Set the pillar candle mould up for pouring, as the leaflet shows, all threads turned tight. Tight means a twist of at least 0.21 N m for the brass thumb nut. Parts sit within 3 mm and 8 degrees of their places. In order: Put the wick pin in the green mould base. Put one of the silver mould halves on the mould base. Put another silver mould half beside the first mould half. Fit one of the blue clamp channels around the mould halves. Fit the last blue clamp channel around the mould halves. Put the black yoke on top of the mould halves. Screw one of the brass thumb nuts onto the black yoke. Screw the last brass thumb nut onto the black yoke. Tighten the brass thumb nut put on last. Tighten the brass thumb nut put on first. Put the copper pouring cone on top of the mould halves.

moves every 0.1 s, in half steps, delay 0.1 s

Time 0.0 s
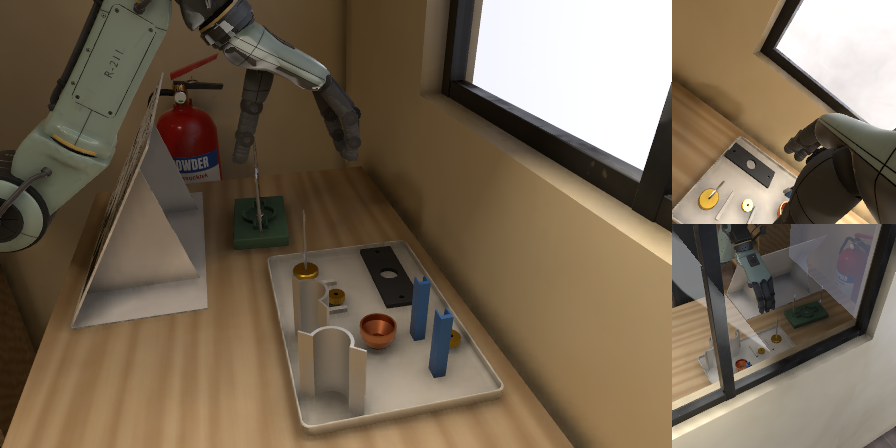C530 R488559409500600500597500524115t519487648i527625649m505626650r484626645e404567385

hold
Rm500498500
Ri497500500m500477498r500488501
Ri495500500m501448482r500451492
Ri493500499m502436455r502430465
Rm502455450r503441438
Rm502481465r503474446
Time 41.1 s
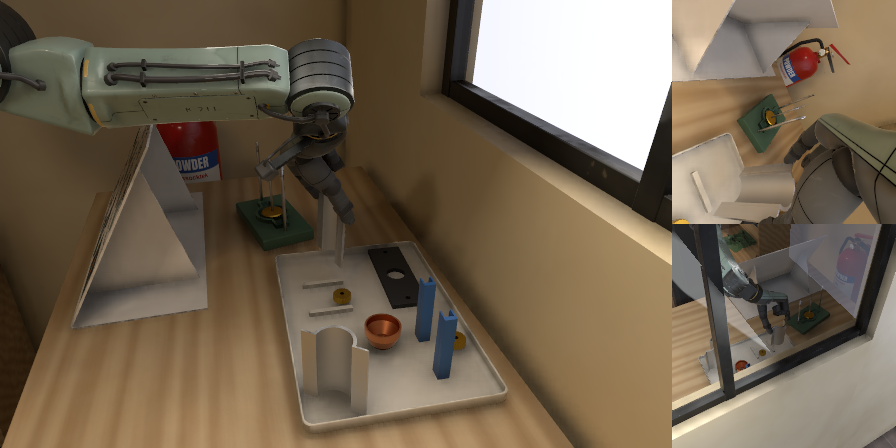C530 R499586429538590521451500587050t520511649i520605650m508554576r486551567e412523383

R455496618502504499500
R447498613502504499500
R446498607501504498500
R444498596501504498500
R438502571502504501500
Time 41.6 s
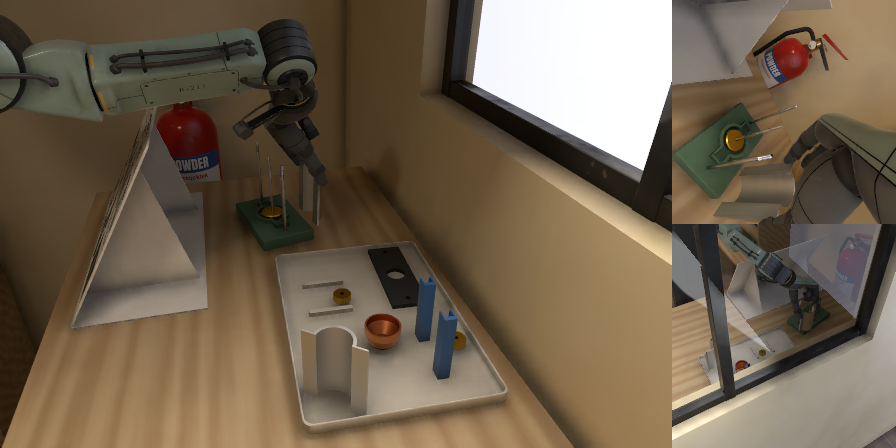C530 R487585461539590519454501589049t520511649i520605650m508554576r486551567e401530395

R438504544
R452504513
R467504492
R477504487
R484502491
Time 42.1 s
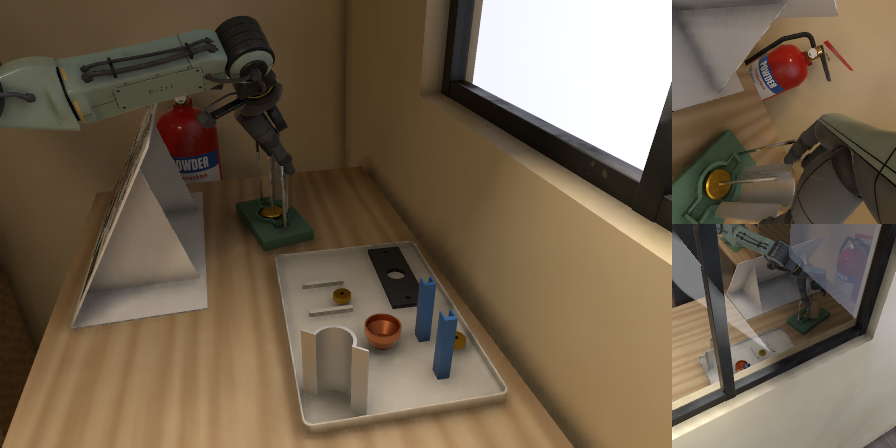C530 R474586468539590519456500590050t520511649i520605650m508554576r486551567e391537395

R490500497500500500500
hold
hold
R500500500
R497502497504498495500
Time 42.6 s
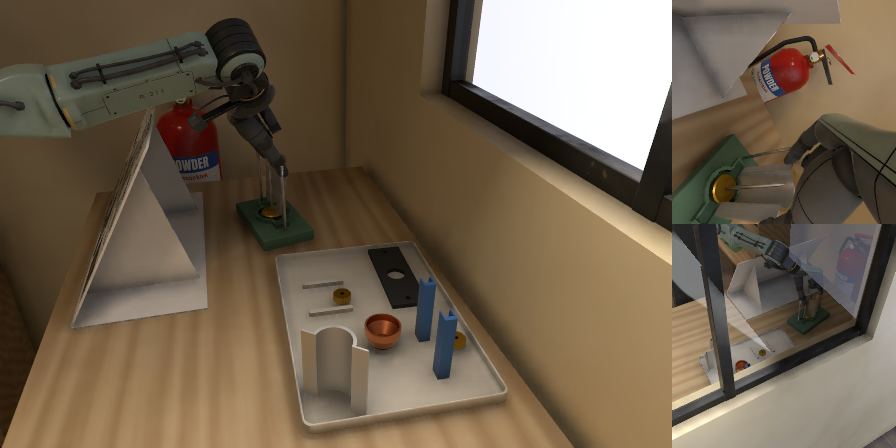C530 R472586467539590519456500590050t520511649i520605650m508554576r486551567e390538394

R492504493505496489500
R494506494505496491500
R499504498
R501506498
R499508498
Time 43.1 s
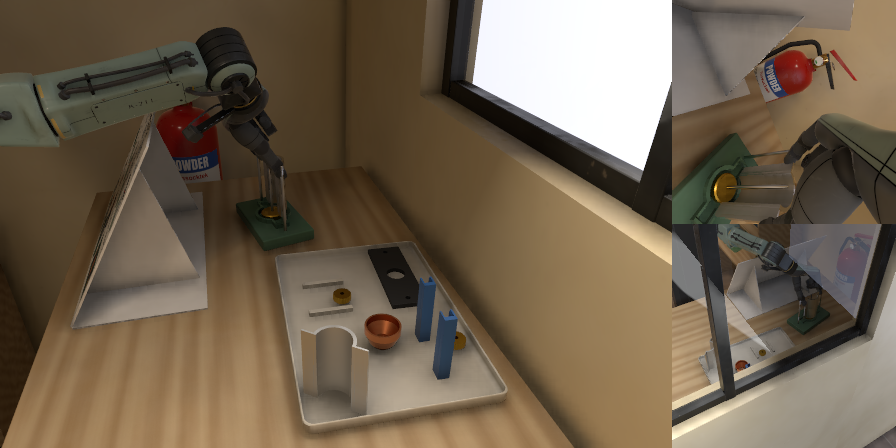C530 R471588466544587523454499589050t520511649i520605650m508554576r486551567e386540392

R498508499
R498508499
R498508499
R498508499
R500508500
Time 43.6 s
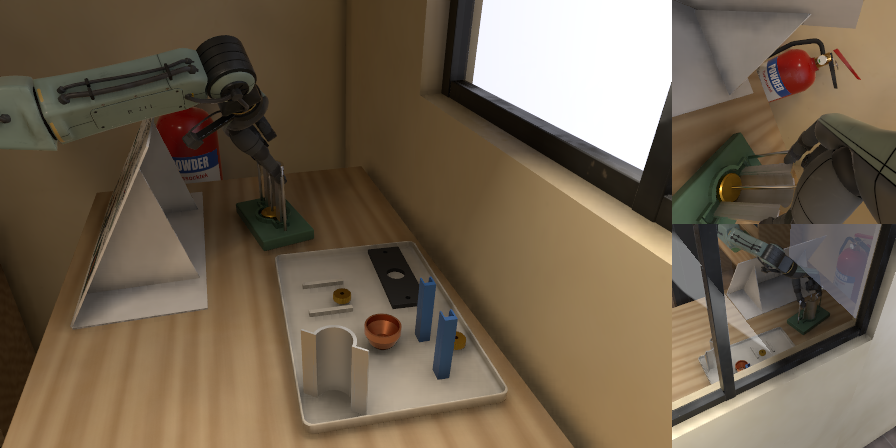C530 R471590466544587523454499589050t520511649i520605650m508554576r486551567e386540392

R500506500
hold
hold
hold
Rt502522498i501478499
R499500502t500507500i500493500
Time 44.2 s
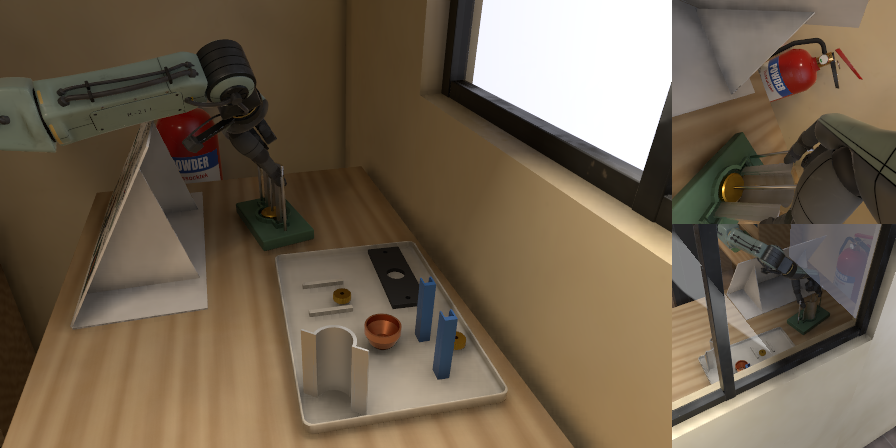C530 R471591466544587523454499589050t520510649i520605650m508554576r486551567e386540392

Rt500499500i500501500
hold
Ri500501500
Rt501500500
Rt500498500i500503500
hold
R500492500t500493500i500506500m500499503r500499503
R500480500t500489500i500505500m500500507r500499506
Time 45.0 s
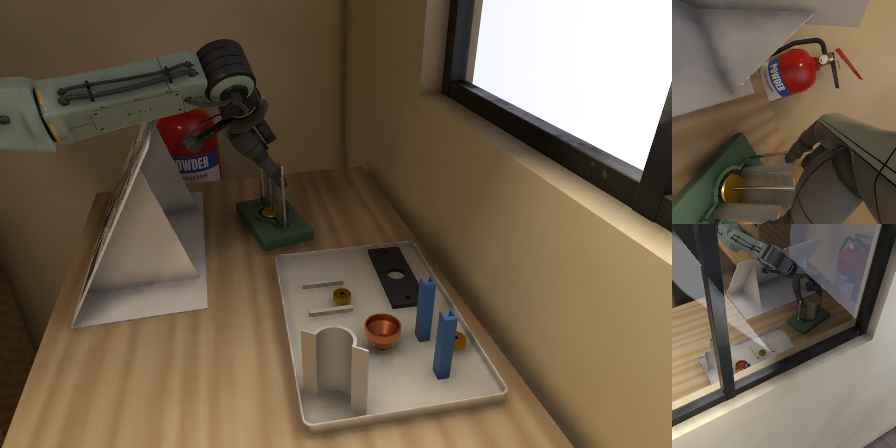C530 R471590466544587523454500589057t520506649i520610650m508553577r487551568e386540392

R500468500t500489500m500500507r500499506
R502456501500504500500t498490499i500505499m500500507r500499507
R502434501499522502500t497490498i499507499m500499506r500499506
R503418497499542502500t497494499i499503499m500499505r500499505
R511428466499556502500t498501500i500497500m500500502r500499502
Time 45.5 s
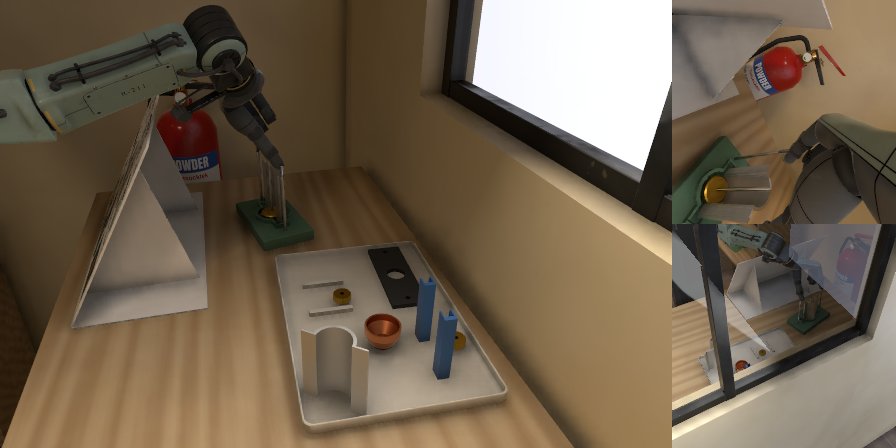C530 R471576466546587515469499595068t519497649i519615650m508552588r487549578e383542392

R520452429501566504500t501513501i501486501m500500497r500500497
R529476404503568505500t501520501i501481501
R535492392501566504500t500497499i500505499m500500502r500500502
R537498386501568504500i499512499
R538500382501568504500
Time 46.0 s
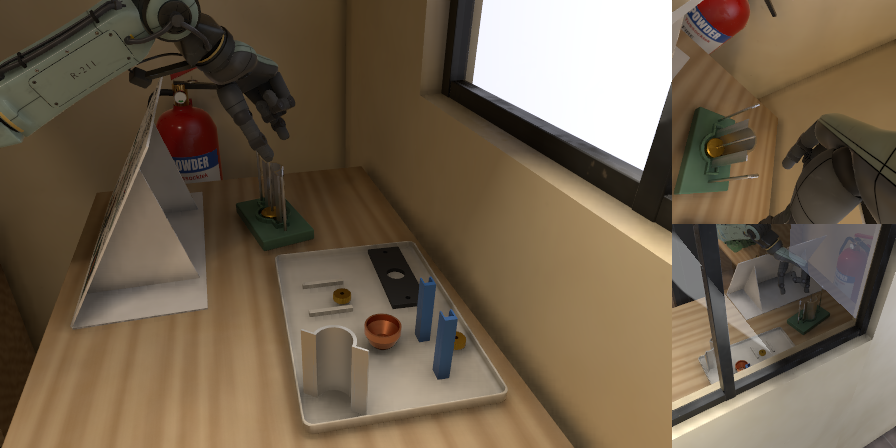C530 R479569439542590488532498595057t520504649i520609650m508552589r487549579e375547385

R539502380499568504500
R539502378499570504500
R539504378501570502500
R539508378501570502500
R541514379499568502500
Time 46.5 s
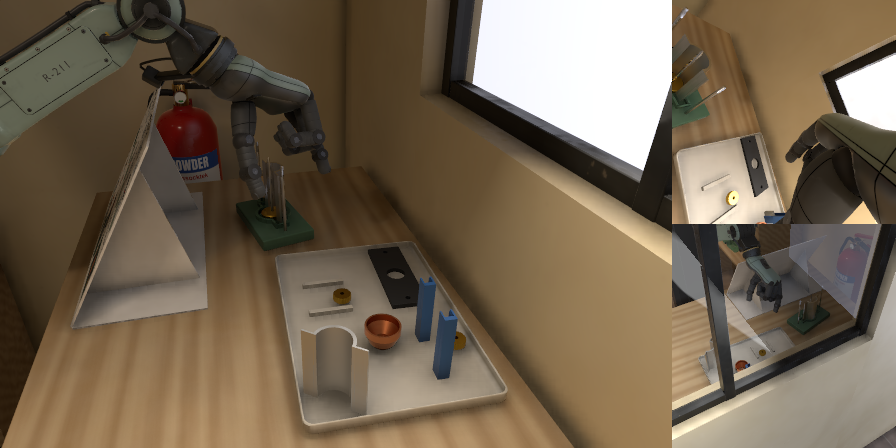C530 R488570404523592468583499555063t520500649i519612650m508553590r487549580e375547381

R541520381499568502500
R539528380501570502500
R539532380502568501500
R537534386502564499500
R534534395502562499500
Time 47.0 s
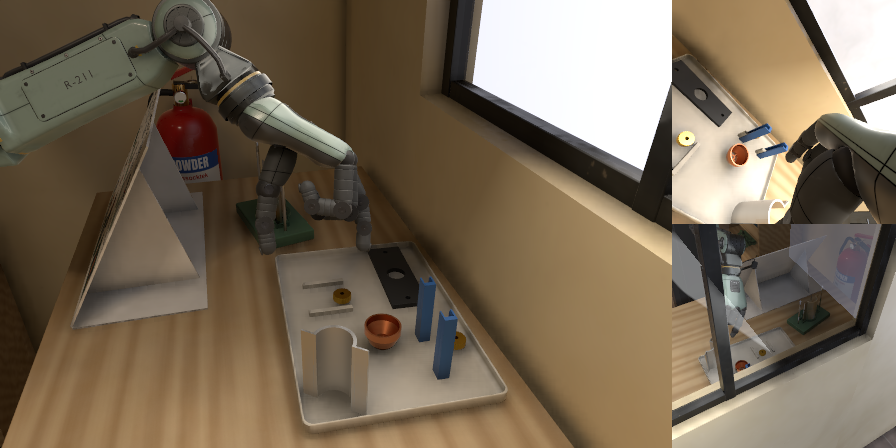C530 R498578372498594465600500494063t520500649i519612650m508553590r487549580e385543378

R527544412502560501500
R520552433500554500500
R512542462498532499500
R504526489498510499500
R498514499
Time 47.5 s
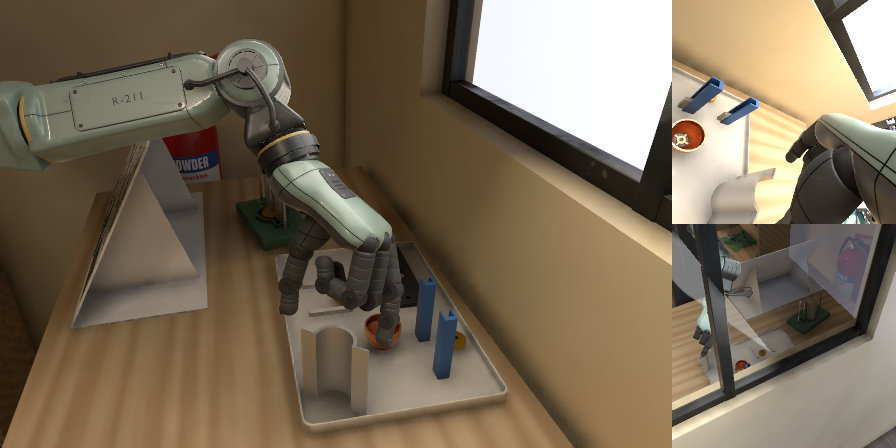C530 R502588357485594469591501458063t520500649i519612650m508553590r487549580e395537376

hold
hold
hold
hold
hold
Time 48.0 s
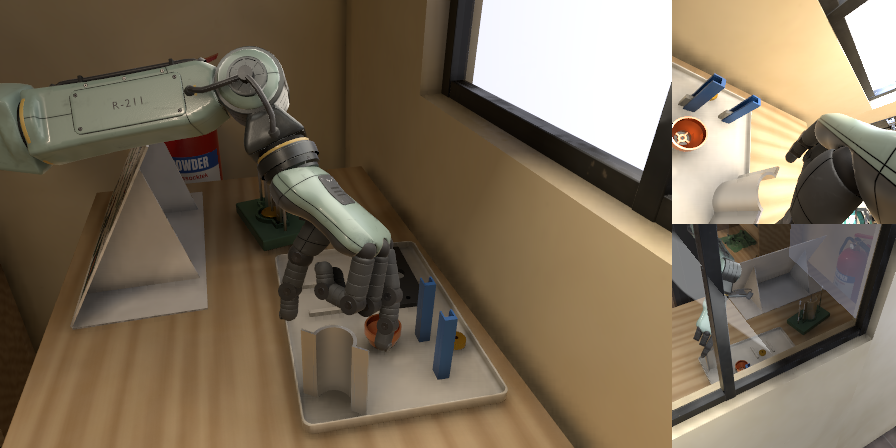C530 R502589357485594469591500458063t520500649i519612650m508553590r487549580e395537376

R500508500
R500516500
R502524501
R502528501
R500524500
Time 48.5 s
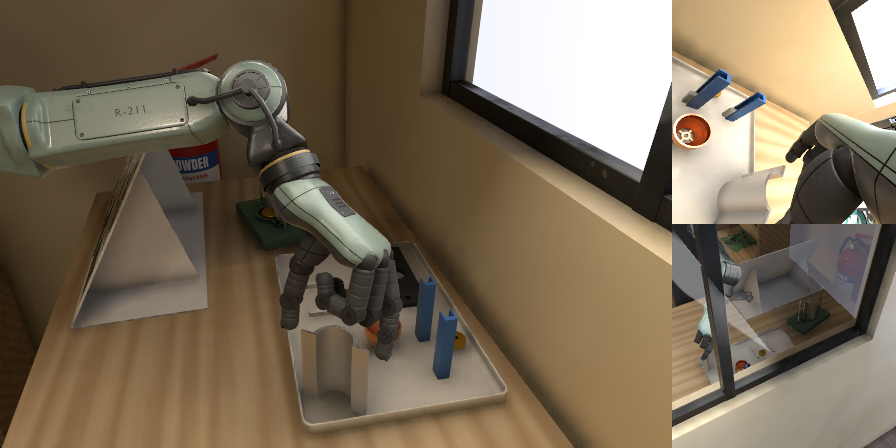C530 R502594357485594469591500458063t520500649i519612650m508553590r487549580e395537376

R500514500
R500506500
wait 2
Rt500504500i500497500
Rt500506500i500496500
Ri500496500
Rt500505500i500496500
Rt500505500i500496500
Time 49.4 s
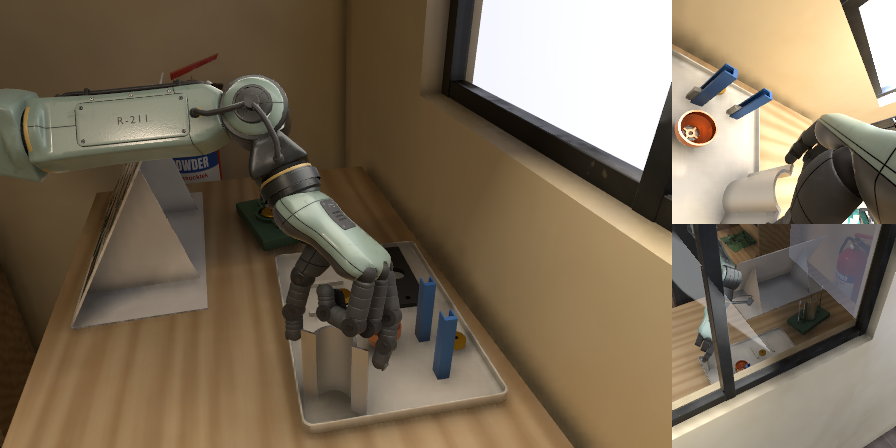C530 R502596357485594469591500458056t520505649i519608650m508553590r487549580e395537376

Rt500505500i500496500
Rt499500500i500501500
Rt500510500i501490500m500500499r500500498
Rt501521499i502479499m500500496r500500496
Rt502530497i503471497
Ri502472498m500500496r500500496
Rt502531496i502470497m500500496r500500497
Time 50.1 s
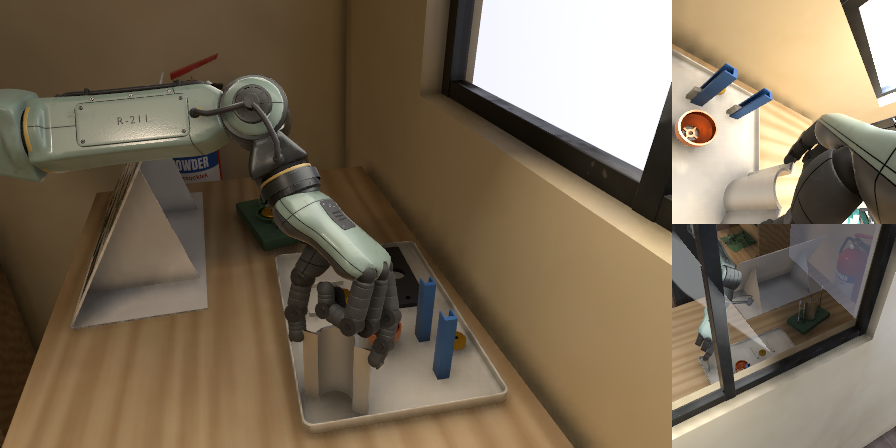C530 R502596357485594469591500458050t520509649i520604650m508553586r487549576e395537376

Rm500500496r500500497
Rm500500496r500501497
hold
R500496500m500500496r500501497
R500492500
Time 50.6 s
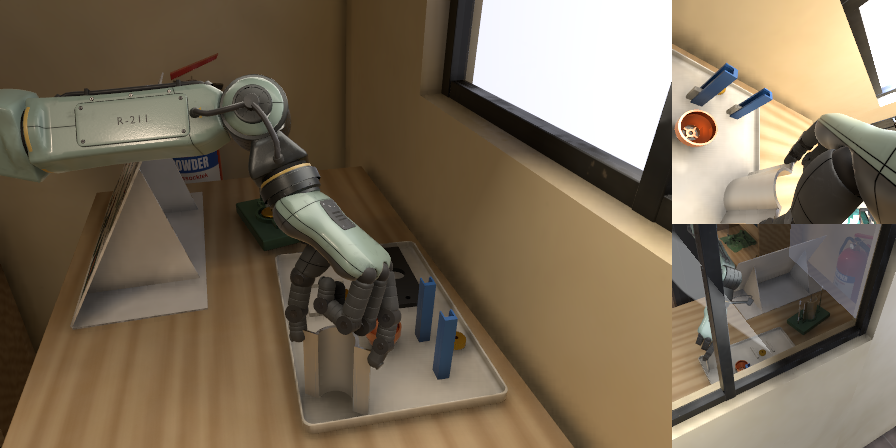C530 R502596357485594469591500458050t520510649i519604650m508553580r487550572e395537376

R500486500m500501497r500501497
R498476499
R495460509500492500500
R488440526500476500500m500501499r500501499
R479426542500462500500
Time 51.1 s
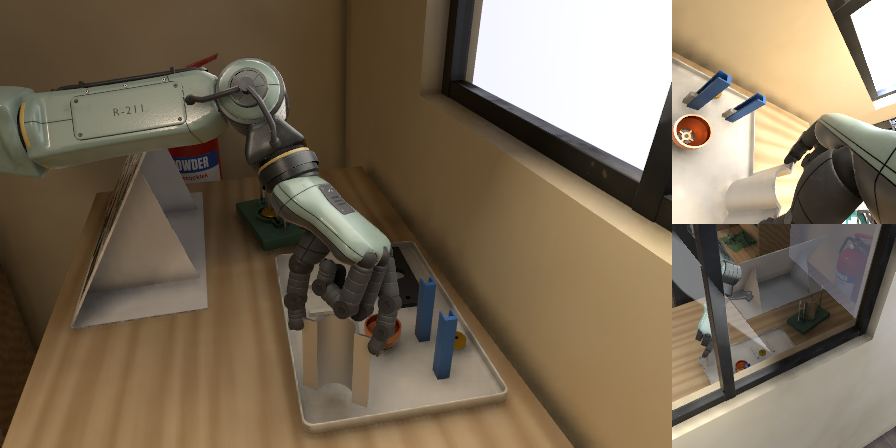C530 R501588358487594468593500463050t520510649i519604650m508554577r487551568e392539376

R472422558500454500500
R465422573500452500500
R462418583501448502500
R461414586501446502500
R461414586501446502500
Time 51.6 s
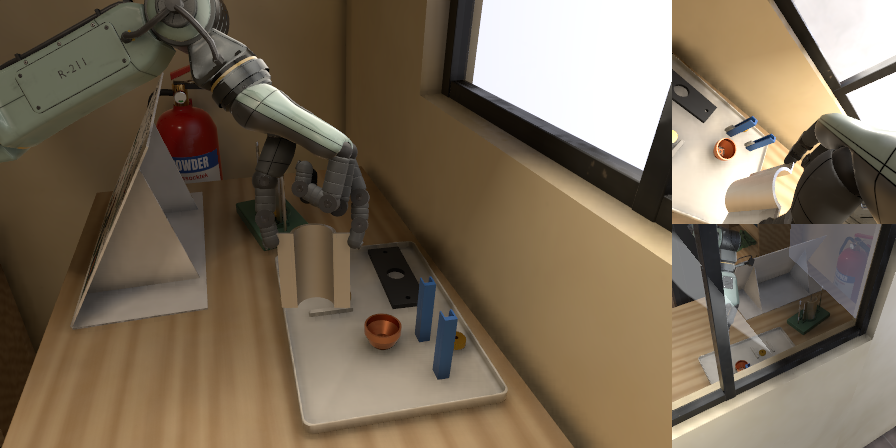C530 R493566377503594466600499508050t520510649i519604650m508555576r487552568e383544378

R459420588501444502500
R457430593501444502500
R455444599501444502500t500530496
R453462605501444502500
R450478610501444502500
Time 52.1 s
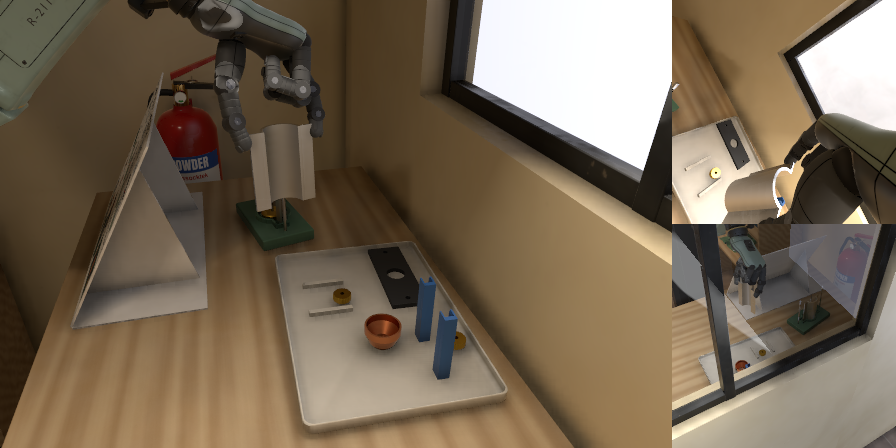C530 R482547403521594472581500558050t520510649i519604650m508555576r487552568e382544382

R448490614501444502500
R448498614502444501500
R451510611501444502500
R453524605501444502500
R459544592501444502500
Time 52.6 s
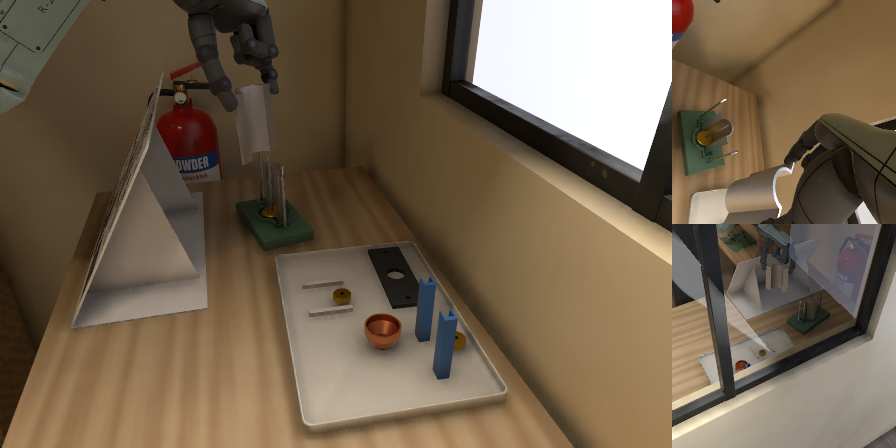C530 R469546435532594485540501592050t519510649i519604650m508555576r487552568e380544388

R466566577501444502500
R473590561504444501500
R477606549504444501500
R481608542501448502500
R490598539502452501500
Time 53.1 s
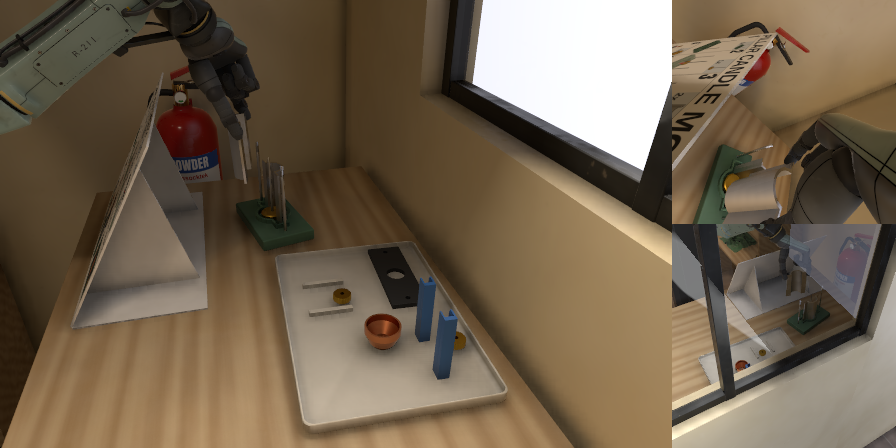C530 R461569454534594503488501599050t519510649i519604650m508555576r487552568e378545389

R506580535502456501500
R519562533502460501500
R525538527502474501500
R528516517
R524504511
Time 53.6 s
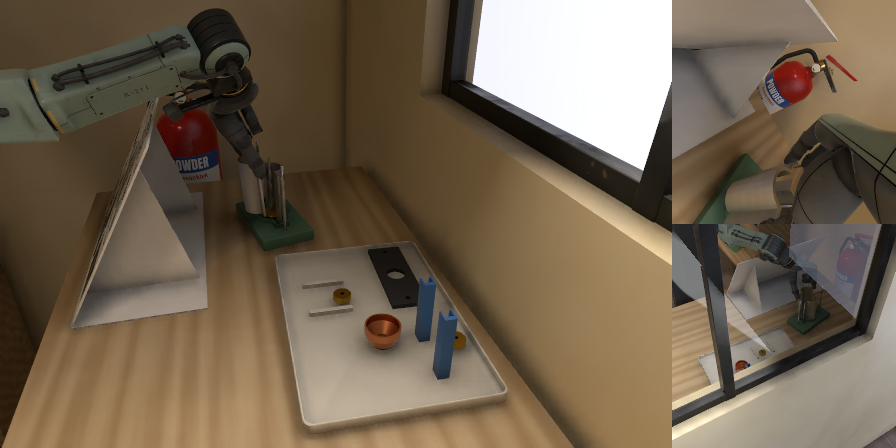C530 R465586464531594515456500590050t519510649i519604650m508555576r487552568e388539394

R517500507
R509500505
R504500501500500500500
hold
R500498500
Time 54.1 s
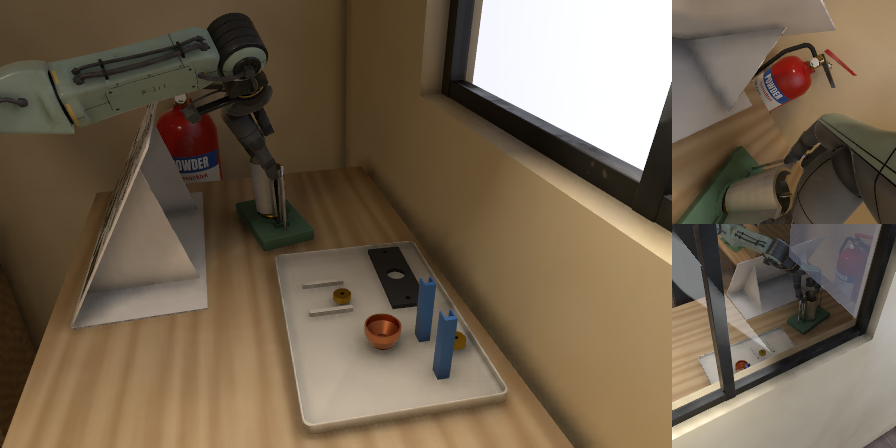C530 R468587465531594515456500590050t519510649i519604650m508555576r487552568e391537395

hold
R504502501499500504500
R510504501498502508500
R512506502498502506500
R506508502
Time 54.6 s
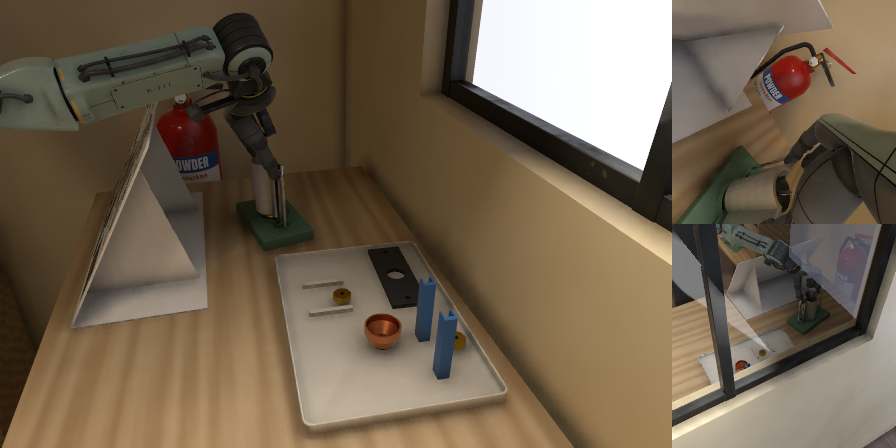C530 R469587465528595514457500590050t519510649i519604650m508555576r487552568e394535396

R502508501
R500508500
R500508500
R500508500
R500508500
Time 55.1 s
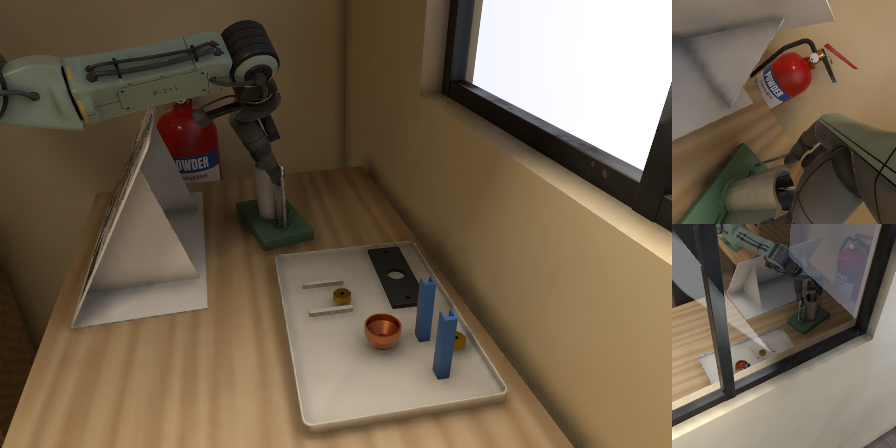C530 R470590465528595514457499590050t519510649i519604650m508555576r487552568e394535396

R500506500
hold
hold
hold
R500502500t502526497i503474498
Rt501511500i501489500
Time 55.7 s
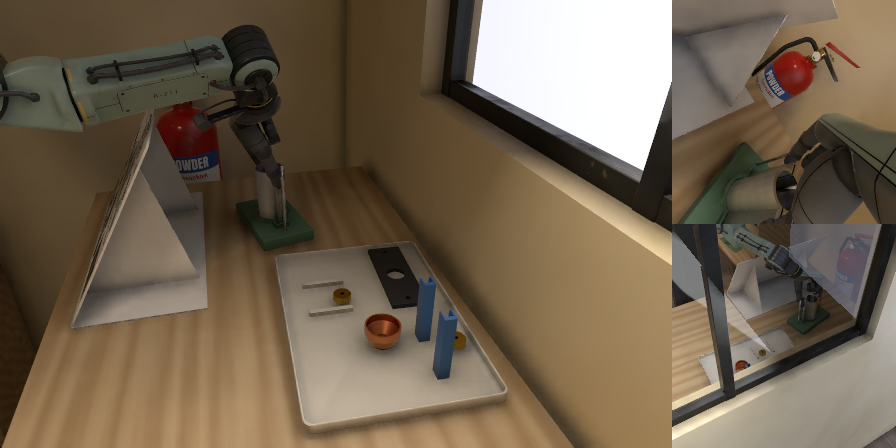C530 R470591465528595514457500590051t519510648i519604650m508555576r487552568e394535396

Rt500499500i499500500
Ri500501500
hold
R500500500t501500500i500501500
Rt500498500i500502500
Rt500494500i500505500m500499503r500499502
Rt500494500i500504500m500498508r500498506
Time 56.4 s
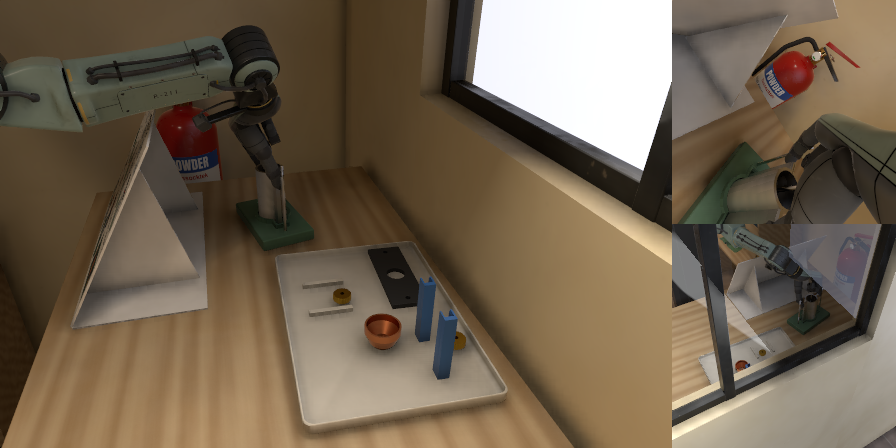C530 R470591465528595514457500590057t519505648i519609650m508554576r487551568e394535396

Rt500497500i500501500m500498509r500499506
Rt500499500i500498500m500499508r500499507
Rm500500506r500499506
Rr500499505
R500498500t500499500r500499503
